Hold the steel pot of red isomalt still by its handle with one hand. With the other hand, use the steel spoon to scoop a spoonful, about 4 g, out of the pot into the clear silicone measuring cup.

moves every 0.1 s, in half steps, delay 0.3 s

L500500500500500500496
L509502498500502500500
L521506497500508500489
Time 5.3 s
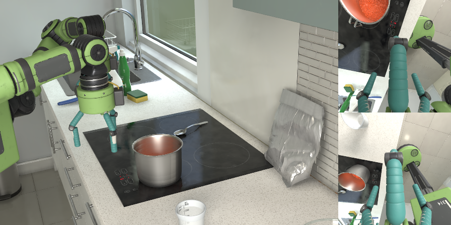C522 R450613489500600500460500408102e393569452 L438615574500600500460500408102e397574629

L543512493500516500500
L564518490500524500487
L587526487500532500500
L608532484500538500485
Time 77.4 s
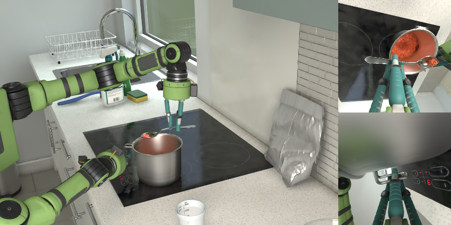C522 R452661566525528593542583464012e399642455 L495638567492599488449486415017e440605603

hold
hold
hold
hold
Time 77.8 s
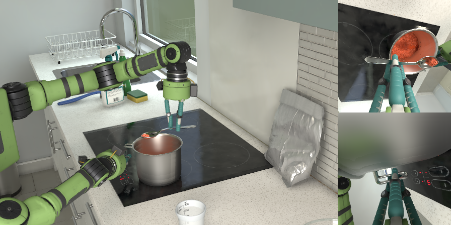C522 R452661566525528593542583464012e399642455 L495638567492599488449486415017e440605603

hold
hold
hold
hold
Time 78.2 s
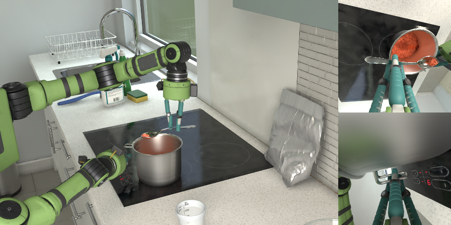C522 R452661566525528593542583464012e399642455 L495638567492599488449486415017e440605603

hold
hold
hold
hold
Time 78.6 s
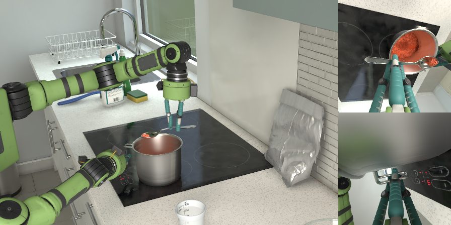C522 R452661566525528593542583464012e399642455 L495638567492599488449486415017e440605603

hold
hold
hold
hold
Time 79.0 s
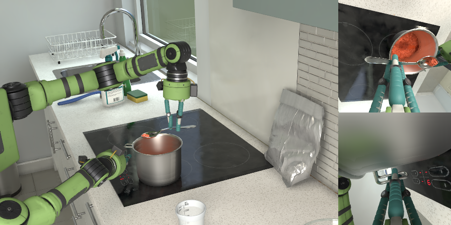C522 R452661566525528593542583464012e399642455 L495638567492599488449486415017e440605603

hold
hold
hold
hold
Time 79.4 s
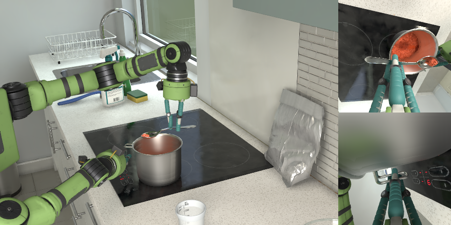C522 R452661566525528593542583464012e399642455 L495638567492599488449486415017e440605603

hold
hold
hold
hold
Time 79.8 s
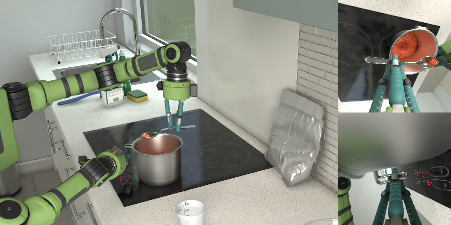C522 R452661566525528593542583464012e399642455 L495638567492599488449486415017e440605603

hold
hold
hold
hold
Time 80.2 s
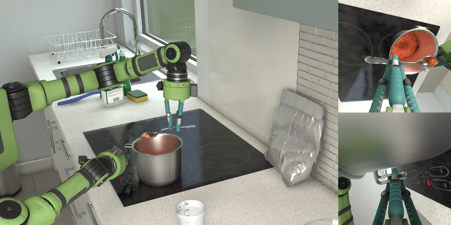C522 R452661566525528593542583464012e399642455 L495638567492599488449486415017e440605603

hold
hold
hold
L506498485498494500500
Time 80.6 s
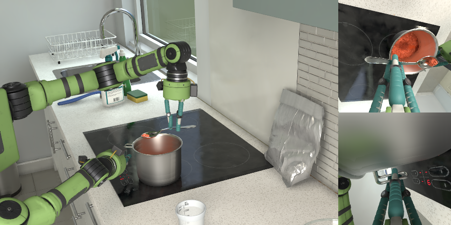C522 R452661566525528593542583464012e399642455 L495638567492599488449486415017e440605603

L510496467496490499500
L518492439495482497500
L525490418493476494500
L533488401492470492500
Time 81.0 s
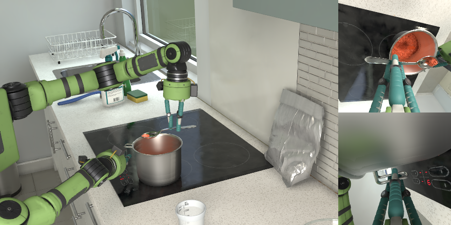C522 R452661566525528593542583464012e399642455 L495638566492599488451485414017e441605603

L535488395492468490500
L535494391490468490500
L536500389490466490500
L536508389490466490500e518496439
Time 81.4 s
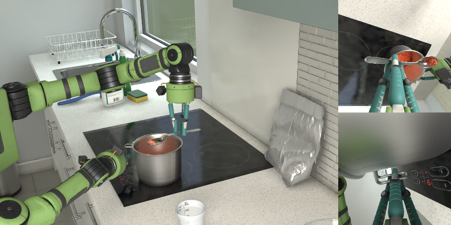C522 R453661566525528593542583464012e399642455 L499636552497599483463483409017e444605596

L536514389490466491500
L535520391490468490500
L535524393490468490500
L532528397490468490500
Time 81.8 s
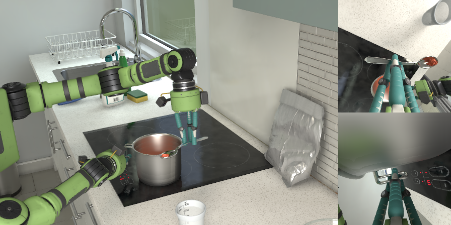C522 R453661566525528593542583464012e399642455 L505636534506597478480480404017e447604586

L530526404492470492500
L526522424494476492500
L519516443495482495500
L511508470
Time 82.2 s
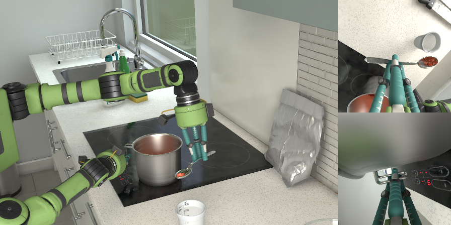C522 R452661566525528593542583464012e399642455 L510640516516596475497475403017e449605574

hold
hold
L500500498
hold
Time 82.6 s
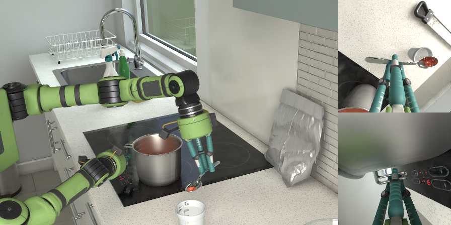C522 R452661566525528593542583464012e399642455 L513643507521595475506473404017e450606565

hold
hold
hold
hold
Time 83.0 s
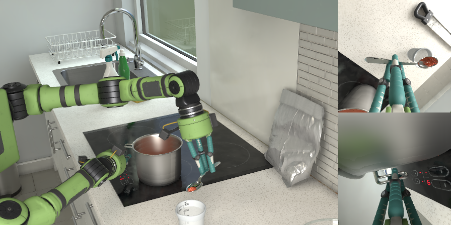C522 R452661566525528593542583464012e399642455 L514643506521594475506473404017e450606565

hold
hold
hold
hold
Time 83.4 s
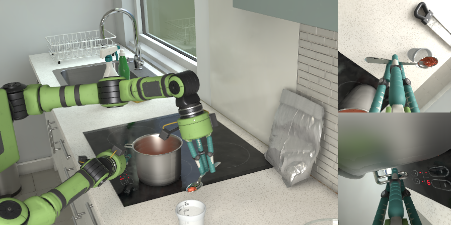C522 R452661566525528593542583464012e399642455 L514643506521594475506473404017e450606565

hold
hold
hold
hold
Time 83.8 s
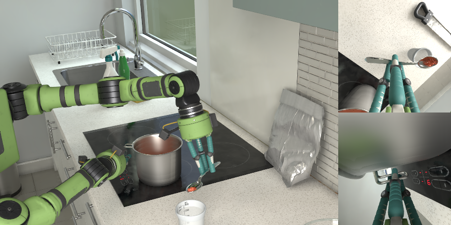C522 R452661566525528593542583464012e399642455 L514643506521594475506473404017e450606565

hold
hold
hold
hold
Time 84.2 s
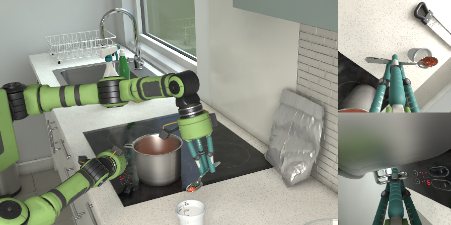C522 R452661566525528593542583464012e399642455 L514643506521594475506473404017e450606565

hold
hold
hold
hold
